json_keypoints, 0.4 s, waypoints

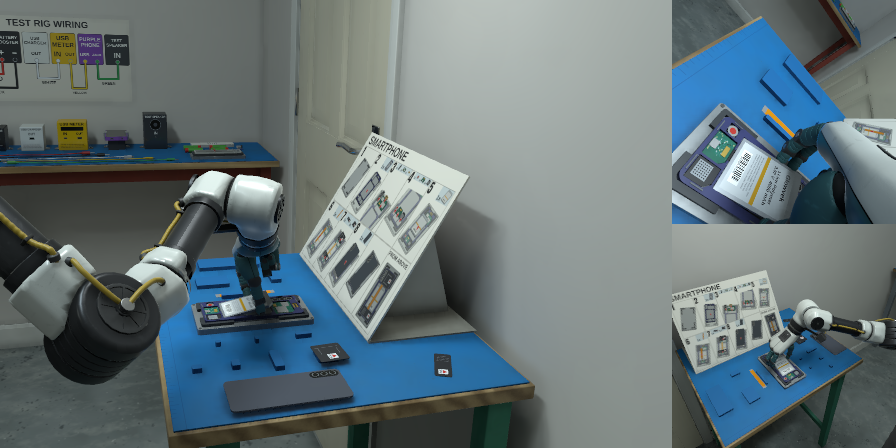R 488 -383 33, 12 -13 -98, 77 64 1, 56, tips 15 11 125, 24 82 125, 6 82 125, -10 43 56, -22 42 51. Base. Camera -439 -890 480, 89 35 -28, 38 -92 4
{"arm": {"points": [473.7, -367.7, 151.5, 459.0, -407.5, 33.0, 517.4, -359.1, 33.8], "thumb": [14.5, 10.9, 124.7], "index": [23.6, 81.7, 125.3], "middle": [6.3, 82.0, 125.5], "ring": [-10.3, 43.2, 55.7], "little": [-21.9, 41.7, 50.8]}, "base": [0.0, 0.0, 0.000]}

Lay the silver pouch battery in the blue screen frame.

{"arm": {"points": [474.5, -367.6, 150.6, 452.6, -412.6, 32.1, 524.0, -353.1, 32.7], "thumb": [14.5, 2.8, 124.7], "index": [24.3, 92.2, 125.1], "middle": [6.3, 90.0, 125.4], "ring": [-10.3, 41.7, 59.7], "little": [-21.4, 40.2, 53.8]}, "base": [0.0, 0.5, 0.000]}
